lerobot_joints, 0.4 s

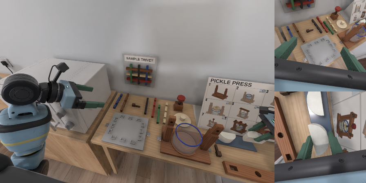R joints 77 53 -51 63 -100 91 -89, 549 -470 97, 1 22 -98, 100 3 2, 38. L joints 40 25 15 135 63 -103 173, 448 262 287, 63 -53 -58, -64 -77 1, 110. Torso joints 464. Base. Camera 160 19 591, 75 17 -64, 22 -98 0
{"right_j1.pos": 76.9, "right_j2.pos": 52.9, "right_j3.pos": -50.6, "right_j4.pos": 62.7, "right_j5.pos": -99.7, "right_j6.pos": 90.7, "right_j7.pos": -88.6, "right_grip.pos": 35, "left_j1.pos": 40.2, "left_j2.pos": 25.2, "left_j3.pos": 14.7, "left_j4.pos": 135.3, "left_j5.pos": 63.0, "left_j6.pos": -102.6, "left_j7.pos": 172.6, "left_grip.pos": 100, "t1.pos": 463.5, "forward.pos": 0.0, "left.pos": 0.0, "turn_left.pos": 0.0}

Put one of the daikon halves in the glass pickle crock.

{"right_j1.pos": 76.0, "right_j2.pos": 54.5, "right_j3.pos": -50.1, "right_j4.pos": 67.3, "right_j5.pos": -98.9, "right_j6.pos": 91.3, "right_j7.pos": -85.5, "right_grip.pos": 29, "left_j1.pos": 40.2, "left_j2.pos": 25.2, "left_j3.pos": 14.8, "left_j4.pos": 135.3, "left_j5.pos": 63.1, "left_j6.pos": -102.6, "left_j7.pos": 172.6, "left_grip.pos": 100, "t1.pos": 463.5, "forward.pos": 0.0, "left.pos": 0.0, "turn_left.pos": 0.0}
